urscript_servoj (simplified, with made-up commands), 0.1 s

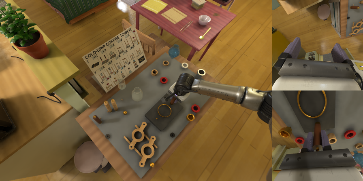R joints 52 53 -83 97 -116 70 110, 464 -314 120, 0 0 -100, 89 46 0, 23. L joints 22 112 -8 115 115 -95 21, 331 498 570, 0 0 -100, 0 -100 0, 94. Torso joints 749. Base. Head -15 63. Camera 221 -16 838, 43 -11 -89, -25 -97 0
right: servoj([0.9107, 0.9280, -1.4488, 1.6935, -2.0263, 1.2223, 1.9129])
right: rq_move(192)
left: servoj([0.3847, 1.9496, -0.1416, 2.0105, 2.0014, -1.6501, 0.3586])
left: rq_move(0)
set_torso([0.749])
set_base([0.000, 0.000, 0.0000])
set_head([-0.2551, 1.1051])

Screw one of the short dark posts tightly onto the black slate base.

right: servoj([0.8675, 0.9225, -1.3899, 1.6891, -2.0436, 1.2455, 2.3767])
right: rq_move(208)
left: servoj([0.3861, 1.9480, -0.1451, 2.0125, 1.9991, -1.6481, 0.3595])
set_torso([0.751])
set_base([0.000, 0.000, 0.0003])
set_head([-0.2522, 1.1045])
